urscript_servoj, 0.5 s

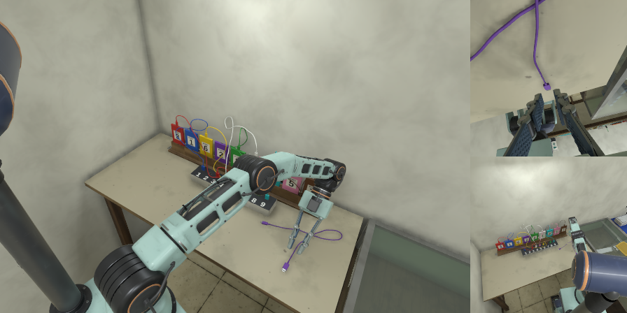R joints 0 73 -21 46 5 104 -23, 511 -121 66, -68 -11 -72, 15 -99 0, 24. Torso joints 347. Base. Camera -33 -328 865, 57 53 -62, 70 -71 3
servoj([-0.0040, 1.2756, -0.3661, 0.8064, 0.0837, 1.8099, -0.4038])
rq_move(211)
set_torso([0.347])
set_base([0.000, 0.000, 0.0000])

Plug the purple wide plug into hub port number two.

servoj([-0.0262, 1.2275, -0.3661, 0.9375, 0.0748, 1.7171, -0.4186])
